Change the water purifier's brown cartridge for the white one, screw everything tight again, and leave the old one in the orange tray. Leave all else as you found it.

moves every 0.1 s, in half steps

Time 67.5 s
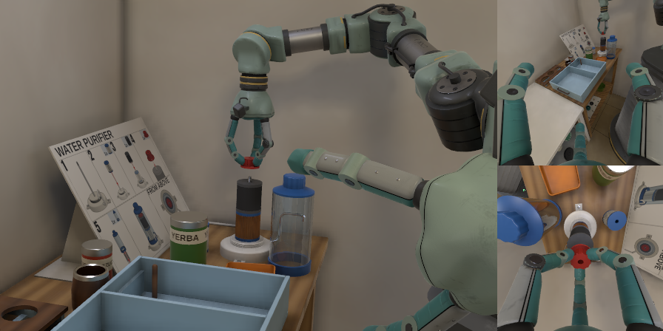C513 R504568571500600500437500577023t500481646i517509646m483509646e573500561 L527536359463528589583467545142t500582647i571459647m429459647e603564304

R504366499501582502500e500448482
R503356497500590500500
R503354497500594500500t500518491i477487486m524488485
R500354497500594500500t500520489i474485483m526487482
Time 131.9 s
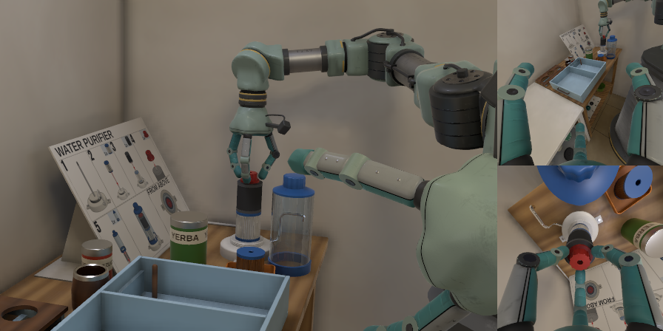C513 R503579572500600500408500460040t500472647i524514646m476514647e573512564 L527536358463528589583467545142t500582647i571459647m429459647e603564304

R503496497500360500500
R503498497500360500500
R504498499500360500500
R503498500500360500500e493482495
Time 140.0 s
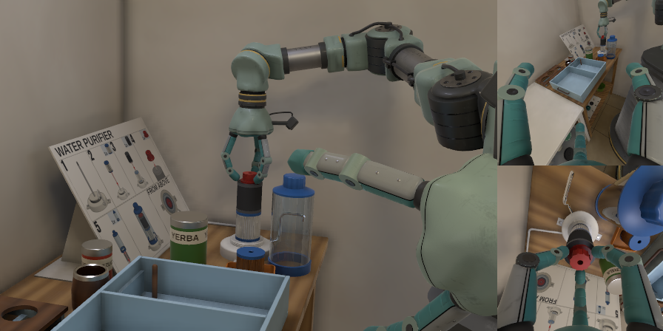C513 R503579571500600500472500404041t500472646i524515646m475515647e573509563 L527536358463528589583467545142t500582647i571459647m429459647e603564304

R504496499500352500500
R504496499500352500500e495486497
R504496499501350502500
R502496499500350500500
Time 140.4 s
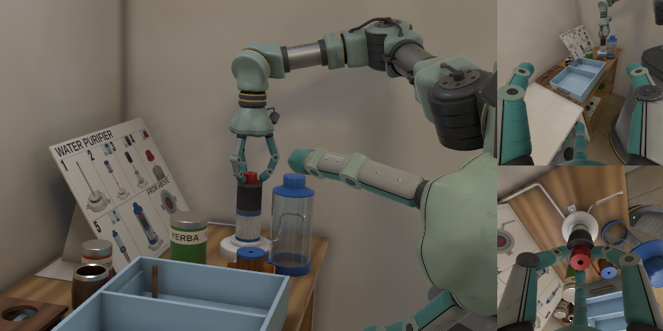C513 R503579571500600500552500415041t500472646i524515646m475515647e572507563 L527536358463528589583467545142t500582647i571459647m429459647e603564304

R503498500500350500500e495490497
R502498499500352500500
R503498500500352500500
R504496499500352500500e497490497
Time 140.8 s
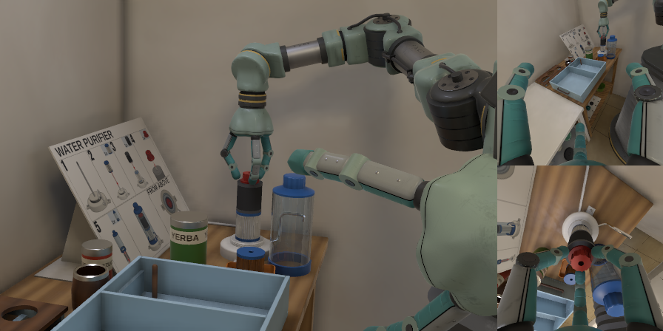C513 R503579572500600500598500481041t500472646i524515646m475515647e572504562 L527536358463528589583467545142t500582647i571459647m429459647e603564304

R504496499500352500500
R504496499498352501500
R503498500498350501500e495492497
R503496500500350500500
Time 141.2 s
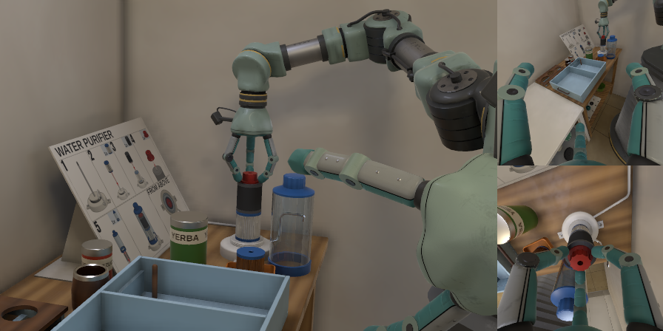C513 R503579571500600500580500560041t500472646i524515646m475515647e571503562 L527536358463528589583467545142t500582647i571459647m429459647e603564304

R503496500500350500500e496498498
R503496500500352500500
R503496497500352500500
R502498499500352500500
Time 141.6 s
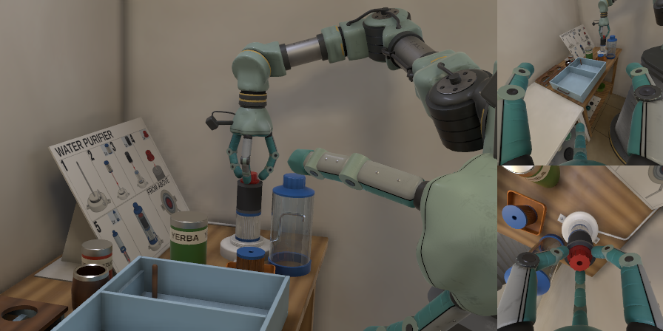C513 R503579572500600500509500600041t500472646i524515646m475515647e571502561 L527536358463528589583467545142t500582647i571459647m429459647e603564304

R502498499500352500500e493496498
R502498499500352500500
R502496499500376500500t500508500i493496500m507496500
R504496499500422500500t500512500i490494500m510494500
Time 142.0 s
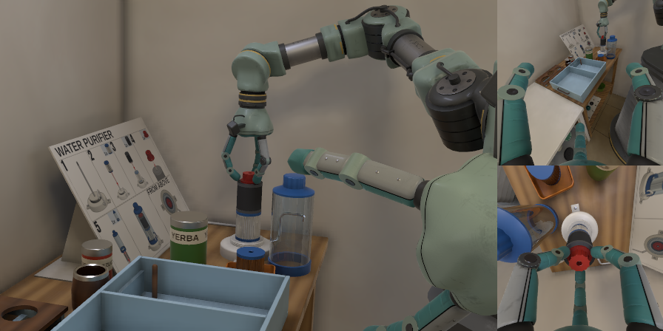C513 R503579571500600500437500578034t500476647i521513647m478513647e570500561 L527536358463528589583467545142t500582647i571459647m429459647e603564304

Rt500512500i490494500m510494500
Rt500502499i497498498m504498498
Rt500510494i486491491m515491491
R503500500t500519488i476485482m525485482
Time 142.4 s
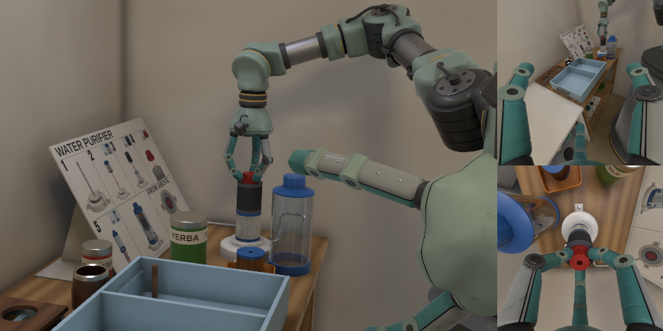C513 R503579571500600500430500572027t500480646i518511646m481511647e570500561 L527536358463528589583467545142t500582647i571459647m429459647e603564304

Rt500523487i472483480m529483479
Rt500523487i471483479m530483479
hold
hold
R504498499497540500500
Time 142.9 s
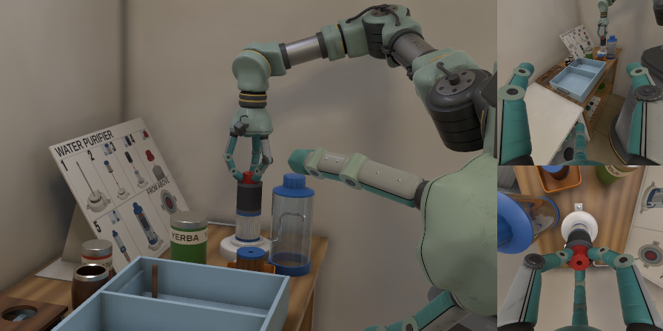C513 R503579572500600500431499572026t500480646i518511646m481511647e571500561 L527536358463528589583467545142t500582647i571459647m429459647e603564304

R504498499497580500500e497510503
R503498500497614500500
R502498499500626500500
R502498499500630500500e497510503
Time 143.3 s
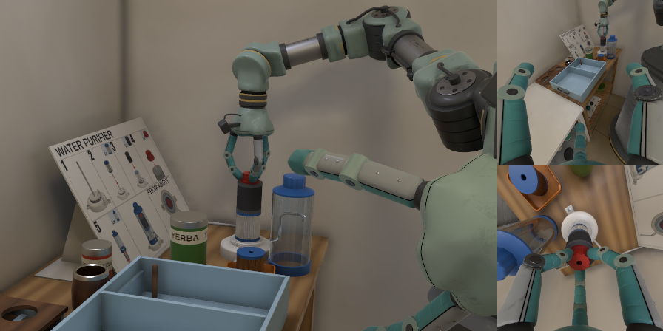C513 R503579572500600500474500597026t500480646i518510646m481511647e571501561 L527536358463528589583467545142t500582647i571459647m429459647e603564304

R503498497498630501500
R502498499498630501500
R502498499498630501500
R502498499498630501500e500512503
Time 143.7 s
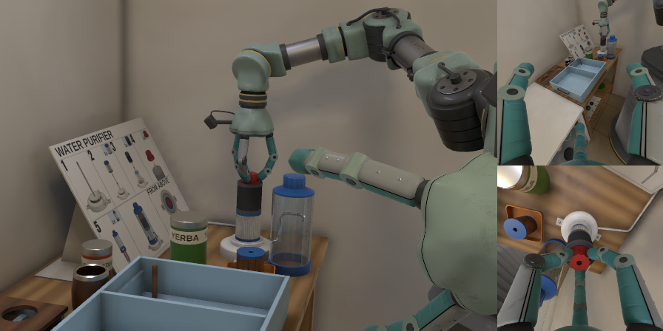C513 R504579572500600501545499589026t500481646i518511646m481511647e571501561 L527536358463528589583467545142t500582647i571459647m429459647e603564304

R502498499498630501500
R502498499500630503500
R502498499500628503500e504514505
R502498499500620503500
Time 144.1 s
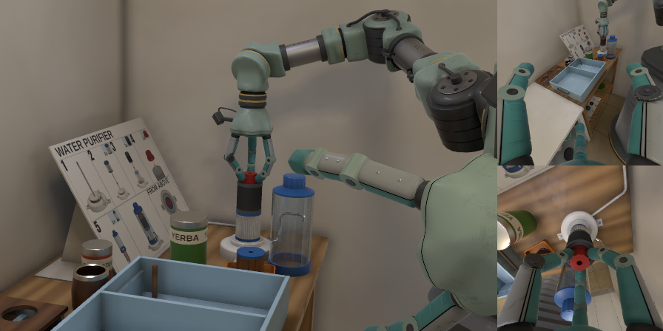C513 R504579572501600501593499537026t500481646i518511646m481511647e571503561 L527536358463528589583467545142t500582647i571459647m429459647e603564304

R500498500500610503500
R500498500500604503500
R500496500501600502500
R500496500503598503500e503510503
